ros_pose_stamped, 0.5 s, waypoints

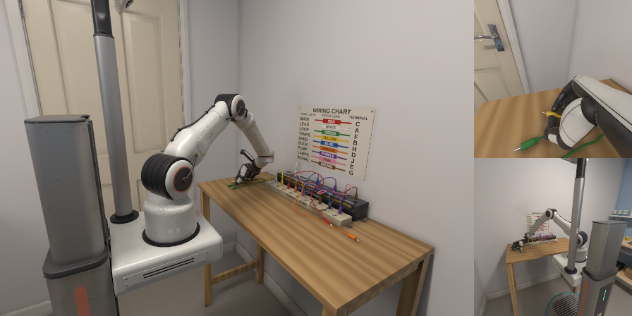R 557 484 -1, -47 31 -83, 53 85 1, 1, tips 25 50 154, 25 83 157, 9 61 105, -14 57 94, -30 55 84. Base. Camera -81 -642 472, 48 84 -24, 87 -50 1
pose: {position: {x: 0.5574, y: 0.4844, z: -0.0012}, orientation: {x: -0.263, y: -0.918, z: -0.086, w: 0.283}}
gripper: {position: 0.0008}
thumb: {thumb_x: 0.0251, thumb_y: 0.0499, thumb_z: 0.1545}
index: {index_x: 0.0254, index_y: 0.0828, index_z: 0.1569}
middle: {middle_x: 0.0085, middle_y: 0.0612, middle_z: 0.1049}
ring: {ring_x: -0.0138, ring_y: 0.0574, ring_z: 0.0940}
little: {little_x: -0.0297, little_y: 0.0551, little_z: 0.0842}
base: {forward: 0.0000, left: 0.0000, turn_left: 0.000}

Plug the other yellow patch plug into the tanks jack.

pose: {position: {x: 0.5555, y: 0.4842, z: -0.0051}, orientation: {x: -0.263, y: -0.916, z: -0.085, w: 0.290}}
gripper: {position: 0.0005}
thumb: {thumb_x: 0.0251, thumb_y: 0.0568, thumb_z: 0.1522}
index: {index_x: 0.0269, index_y: 0.0737, index_z: 0.1539}
middle: {middle_x: 0.0085, middle_y: 0.0617, middle_z: 0.1009}
ring: {ring_x: -0.0138, ring_y: 0.0573, ring_z: 0.0905}
little: {little_x: -0.0297, little_y: 0.0556, little_z: 0.0812}
base: {forward: 0.0000, left: 0.0001, turn_left: 0.000}
